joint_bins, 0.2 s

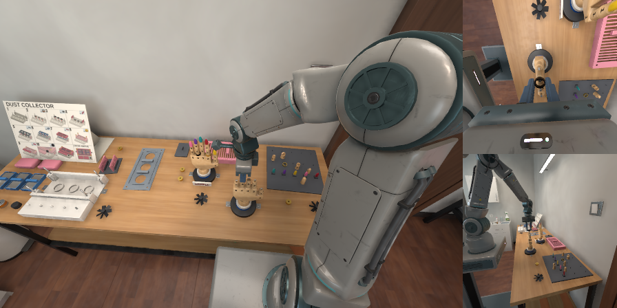R joints 7 14 37 128 -13 43 -54, 392 157 228, 0 -2 -100, 100 3 0, 22. Torso joints 555. Base. Camera 2 158 784, 66 7 -75, 10 -99 0

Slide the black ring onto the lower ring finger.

125 134 125 130 122 121 134 0 128 128 128 128
